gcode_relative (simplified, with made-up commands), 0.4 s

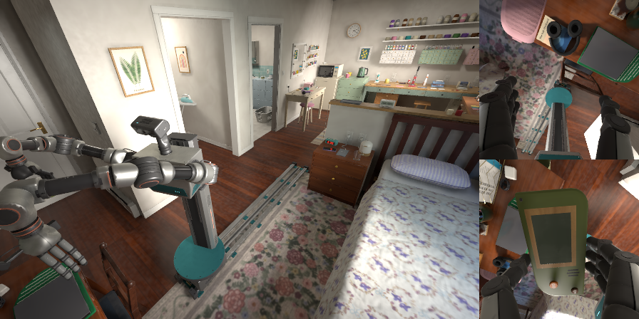R 460 -419 646, -3 0 -100, -97 -23 3, 87, tips 0 -55 145, 23 50 147, 0 50 147, -23 50 147. L 680 46 630, 0 0 -100, 0 -100 0, 126, tips 0 76 145, 23 -74 147, 0 -74 147, -23 -74 147. Base. Camera 831 728 1195, -80 -30 -52, -32 95 -5

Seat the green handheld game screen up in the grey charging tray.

T1 G91 G1 X0.0 Y0.0 Z0.0 A0.0 B0.0 C0.0 S72.6
M100 (base) -31.6 11.2 3.7
